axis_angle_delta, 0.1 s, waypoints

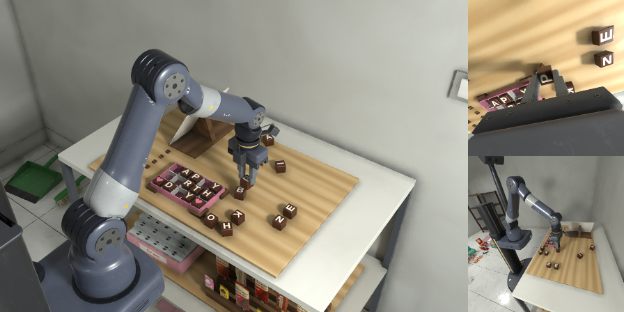R 529 -88 95, 0 0 -100, -12 -99 0, 29. Base. Camera -393 -717 1085, 62 46 -63, 59 -81 0

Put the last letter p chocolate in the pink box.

position: -0.6 1.8 0.0; rotation: 0.02 -0.03 -1.00 10.4; gripper: 2.7
base: 0.0 0.0 0.0
